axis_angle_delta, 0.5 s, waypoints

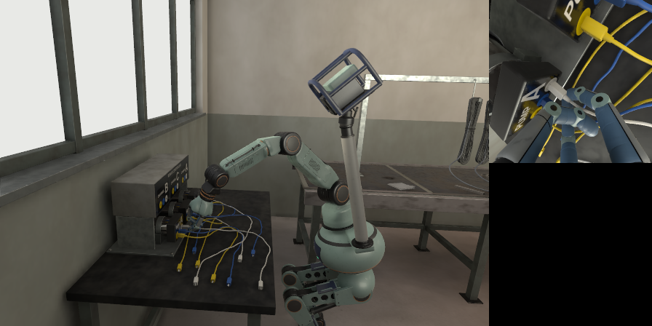R 614 307 39, 42 0 -91, -91 1 -42, 11, tips 0 29 102, 5 -3 143, -5 -3 142. Base. Camera 343 1421 599, 5 -97 -24, -100 -6 3

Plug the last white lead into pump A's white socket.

position: 0.8 -0.1 0.7; rotation: 0.50 -0.86 -0.07 0.8; gripper: 2.7; thumb: 0.0 0.0 0.1; index: 1.5 0.7 0.0; middle: -1.4 0.7 0.0
base: 0.0 0.0 0.0
